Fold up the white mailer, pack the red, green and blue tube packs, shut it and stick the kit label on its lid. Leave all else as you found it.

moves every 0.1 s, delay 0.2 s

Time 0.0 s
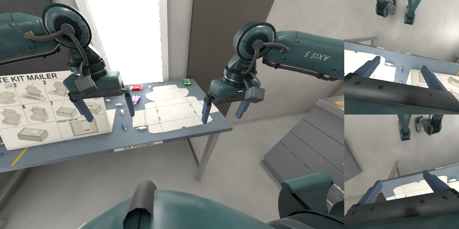C542 R544567318500600501402500480110e614525296 L458562315500600500402500482110e394518276

hold
B501498500
B503494501
B506488503
B510483504
B513478504
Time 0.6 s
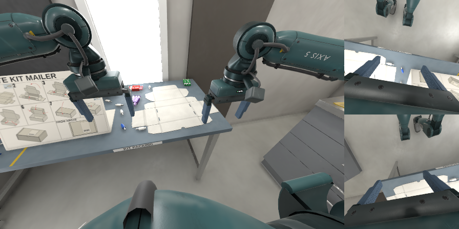C541 R544567318500600501402500480110e614525296 L458562315500600500402500482110e394518276

B515473505
B516469506
B518467507
B519466507
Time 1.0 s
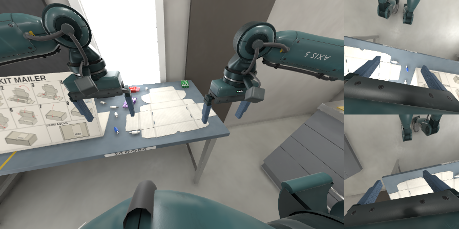C541 R544567318500600501402500480110e613525295 L458562315500600500402500482110e393518275

B519466507
B518466507
B518467507
B517470506
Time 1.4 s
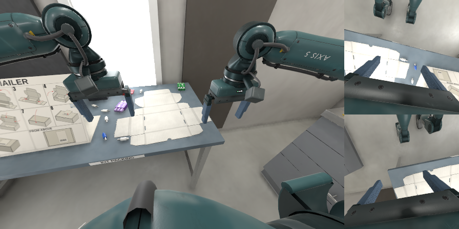C542 R544567318500600501402500480110e612525294 L458562315500600500402500482110e392518274

B515474506
B512478505
B509483504
B506488502
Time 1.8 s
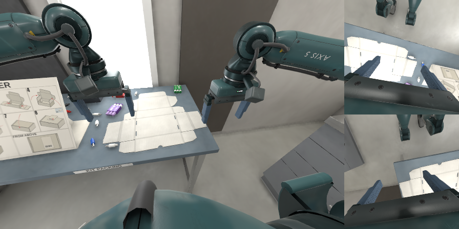C542 R544567318500600501402500480110e613525295 L458562315500600500402500482110e393518275

B503494501
hold
hold
hold
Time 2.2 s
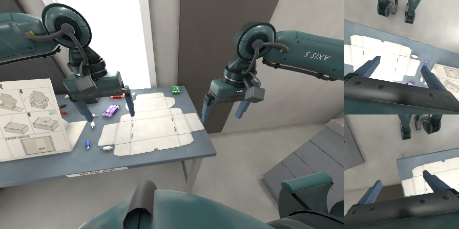C542 R544567318499600501402500480110e614525296 L457562315500600500402500482110e394518275

hold
R481511516502500500478 L511525496499498501460
R462521532504500501500 L522551492498497502460
R455525539504500501500 L526562492498497502460
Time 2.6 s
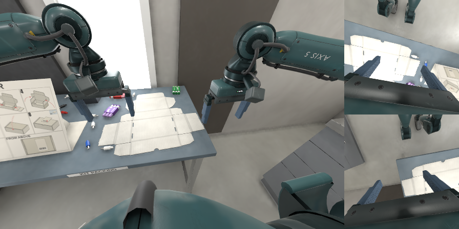C541 R543567319499600501402500480108e614525296 L458563315500600500402500481110e394518276

R456524537504500501500 L525559492499497502500e517520520
R456524537505500501500 L519556496499497501500e516521517
R456524537505500501500 L512550502
R455525538505500501500e456506520 L505531503
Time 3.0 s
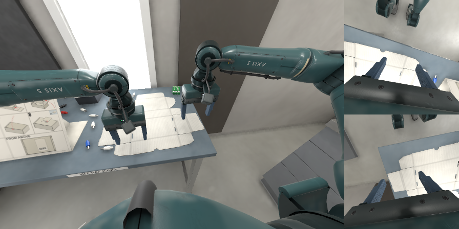C542 R524578335499600507402500480088e598526310 L469589311496600497403496477074e400527284

R455525538505500502500 L501510501500500500500
R458525536505500502500 L500500500
R460527535505500501500
R469534530504500501500
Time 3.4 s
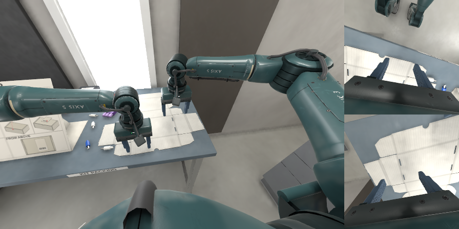C541 R505588352497599513402500480088e578529319 L471600312496600497403495476066e403533288

R479536523
R490524513
R497508505
hold
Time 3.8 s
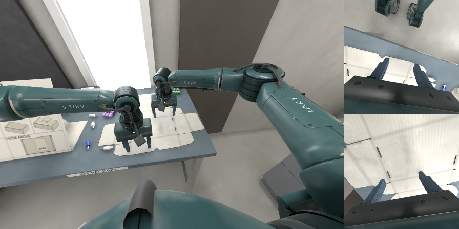C542 R493602364497599516402500481088e562538322 L471600312496600497403495476066e403533288

hold
R501515502501500498500 L501518495496500499500
R501528503501500497500 L502533491492500498500
R500527502500500498500 L501530495492500498500
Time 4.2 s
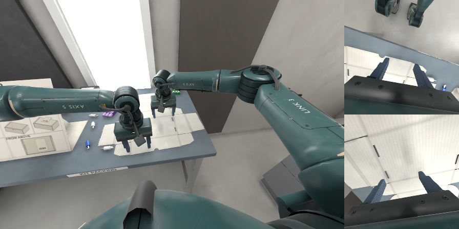C542 R493603365497598517402500481088e561539323 L471601312496600496403496476066e403533288

R500518501 L500519500495500499500
R501516500 L499511503497500500500
R501521499 L499507506
R502522497 L498503510
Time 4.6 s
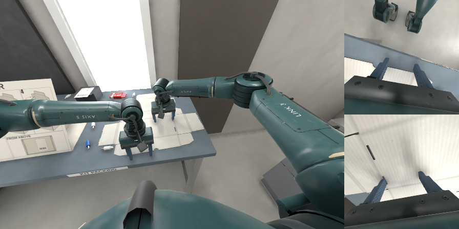C541 R493611366498598518402502480088e558543323 L471613310498599486403495476066e404541290

R503522495 L497502514
L497502511
hold
hold
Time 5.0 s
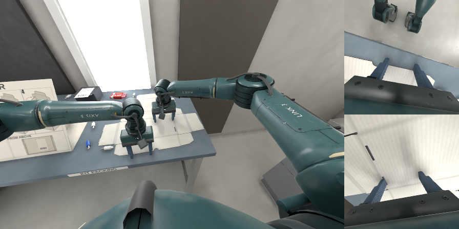C541 R493612367496598520402500480087e560544324 L471613313499599484403495478066e405542291

R502522494 L498499509
L498496510500497500500
L498492510497497500500
L498489510494497499500
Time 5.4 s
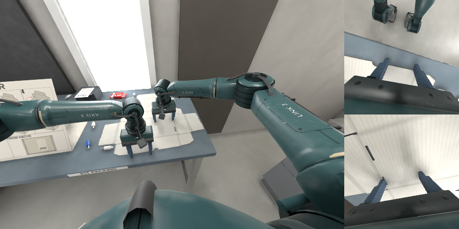C541 R493611366496598520402500481087e560544324 L471613313499599483403495478066e405542291

L498488511491497498500
L498487512489497497500
R503522493 L498487514487497497500
R503522494 L499490512489497498500
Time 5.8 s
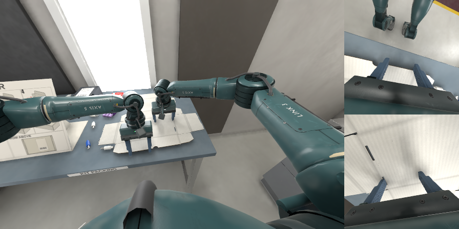C541 R493611366496598520402500481087e560544324 L471609313501595468403494478066e407543291

R502522495 L502507500502497500500
R502522497 L504523489515497502500e485496492
L501520495519499503500
L498508507519500504500
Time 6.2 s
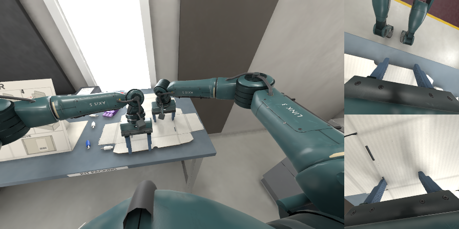C541 R493611366496598520402500481087e560544323 L471609313503592462403493477066e409544293

L498499510519500504500
L499495507518500503500
L499492507511500502500
L498489508
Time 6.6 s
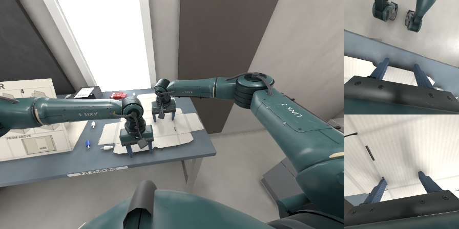C541 R493611367496598519402500481087e559544324 L471611313497599490403495476066e405540291

L498487509
L498486511
R502522498 L497486514
L497487517
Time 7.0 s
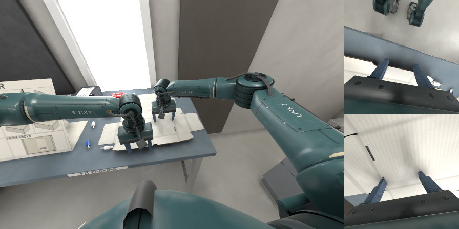C541 R493611366496598519402500481087e559544324 L471607314496600495403495477066e404537290

L496488520
R502522499 L495490522
L495493524
L494496525
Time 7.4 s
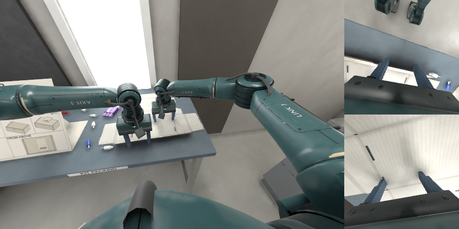C541 R493611367496598519402500481087e559544324 L470601320496600495403495477066e405534290

L494500526
L494503526
L494506526
L494509525
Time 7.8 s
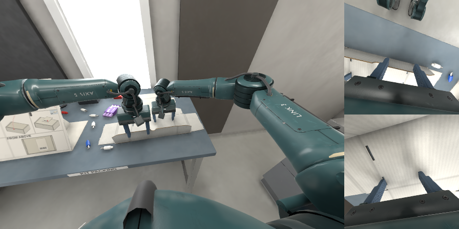C541 R493611367496598519402500481087e559544324 L468598329497600496403496476066e406533291

L494512524
L495514522
L496517519
L496519516
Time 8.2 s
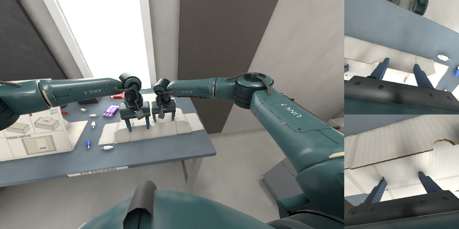C541 R493611367496598518402500481087e559544324 L466601338496600496403495476066e410536293

L496521514
L496524513
L496522511
hold
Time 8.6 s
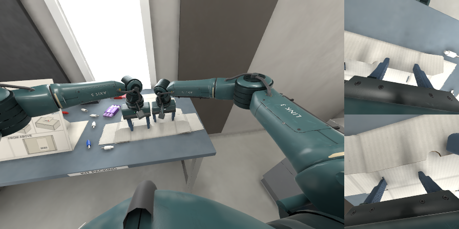C541 R493612367496598519402500481087e559544324 L466605343498600495403497478065e412539295

hold
hold
hold
L498511505
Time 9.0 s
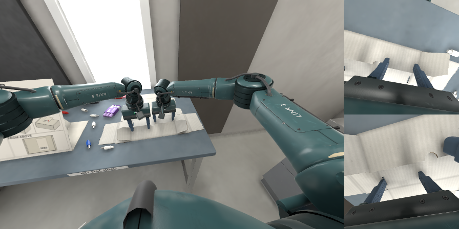C541 R493611367496598519402500481087e559544324 L465607344498600496402498478065e412540295

hold
hold
hold
hold
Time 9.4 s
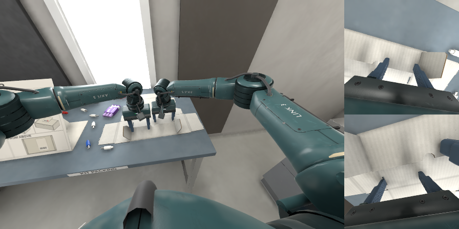C541 R493611367496598519402500481087e559544324 L465608344498600496403497477065e413541295

L498495501500499501500
R504522500 L498482496
L500474487500499502500e493478495
L503472478500500501467e487478491
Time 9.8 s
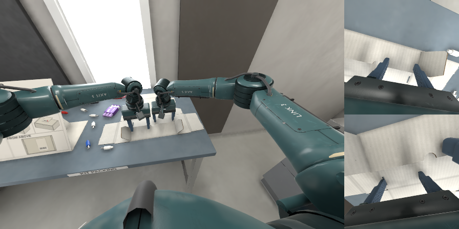C541 R493611367496598518402500481087e559544324 L465605343498600496403497477066e412540294

L500476468502503498500
L493483461503505496460
L487494463501503497460
L483505471499501499460
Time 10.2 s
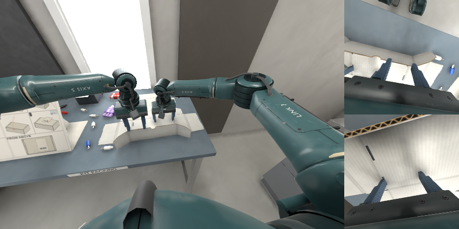C541 R493612366496598518402500481087e559544324 L465594331498600500402498480049e406532290

L482520482499501500465
L481530492
L478524499
L475513504
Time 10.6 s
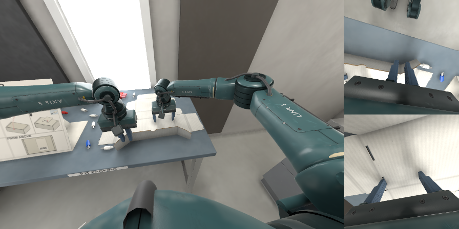C541 R493612367496598518402500481087e559544324 L458598319500600501402500482013e394533282

L476506513
L480503520
L486502523e502498502
L492502523
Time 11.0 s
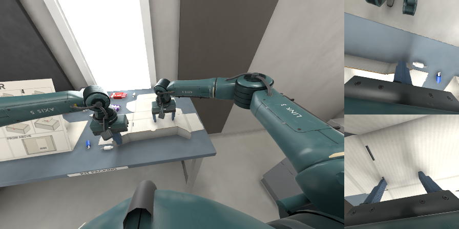C541 R493612367496598518402500481087e559544324 L448603322500600500402500482000e389537277

L498502524
L503502525
L510502524
L516501522
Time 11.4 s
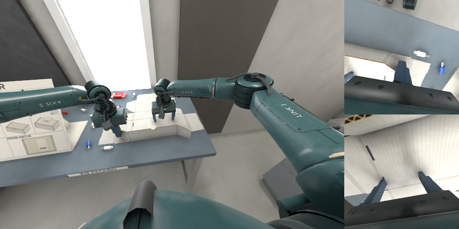C541 R493612367496598518402500481087e559544324 L445603332500600500402500482000e391537279

R503522499499499496500 L520502519501500495500
L520502514502500490500
L519502507503500488500
L521502504503500489500
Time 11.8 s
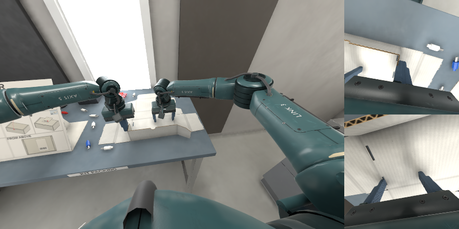C541 R493612367497598518402500482087e559544324 L451603339504600500402504482000e398538285

L519502499501499492500
L518502495501499494500
L515502491
L512502490
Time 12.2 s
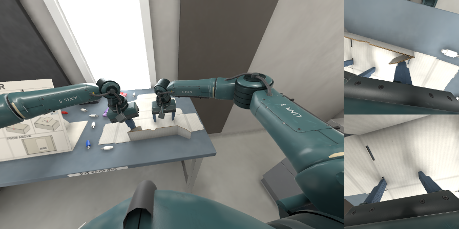C541 R493612367497598518402500482087e559544324 L460603339518598504403519482000e397541285

L508502491
L505502493
L503503495
L502500497498501499500
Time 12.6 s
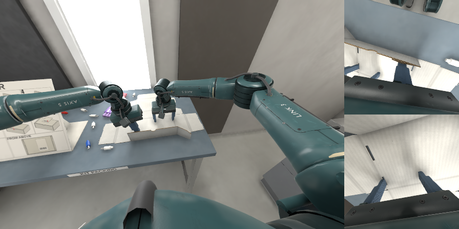C541 R493612367497598518402500482087e559544323 L465603335520598506404520482000e396541284

L497488506
L490475516499501501500e504484502
L478478524504500506500
L468488529508499510500
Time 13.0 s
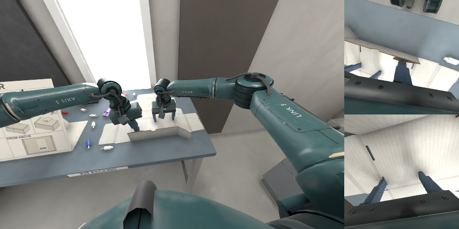C541 R493611367497598518402500481087e559544324 L464599336520598505404521483000e396540284

L464494530509498512500
L464496530509498513500
L465502530509499511500
L466509530510499508500
